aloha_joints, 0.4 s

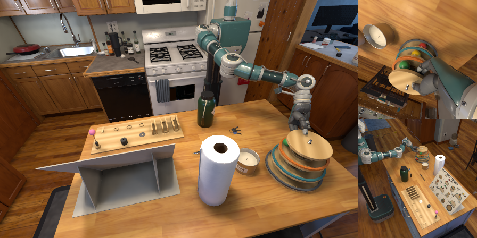R joints 78 -3 -88 50 36 -75 -100, 759 42 174, 93 -32 -18, -17 4 -98, 14, tips 14 31 124, 23 60 125, 6 60 125, -10 43 56, -22 41 51. Torso joints 817. Base. Camera 1121 -534 667, -76 14 -64, 21 98 -4
[1.359, -0.050, -1.528, 0.878, 0.628, -1.304, -1.746, 0.14, 0.014, 0.031, 0.124, 0.023, 0.060, 0.125, 0.006, 0.060, 0.125, -0.010, 0.043, 0.056, -0.022, 0.041, 0.051, 0.817, 0.000, 0.000, 0.000]

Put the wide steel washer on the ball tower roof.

[1.357, -0.017, -1.521, 0.997, 0.632, -1.378, -1.700, 0.28, 0.015, 0.026, 0.124, 0.023, 0.068, 0.125, 0.006, 0.067, 0.125, -0.010, 0.041, 0.063, -0.022, 0.039, 0.056, 0.817, 0.000, 0.000, 0.000]
